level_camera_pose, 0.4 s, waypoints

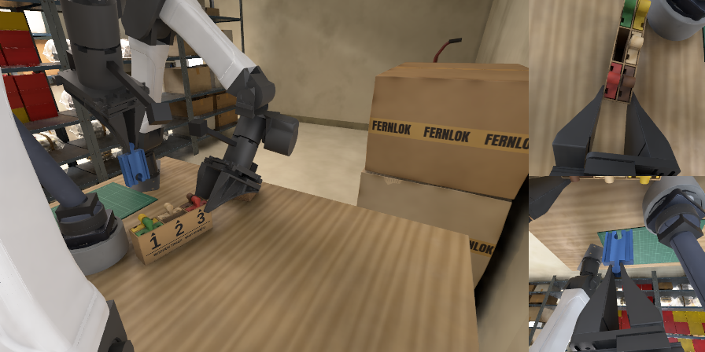R -218 139 414, -27 90 33, -53 14 -84, 10. L -119 260 425, -37 78 -51, -77 5 64, 32. Camera 309, -1 44 90, 100 2 0
R446535353473590533447514416010 L470565356463578449423505564032

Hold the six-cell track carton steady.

R467537340483592536428513432006 L470565356463578449423505564029
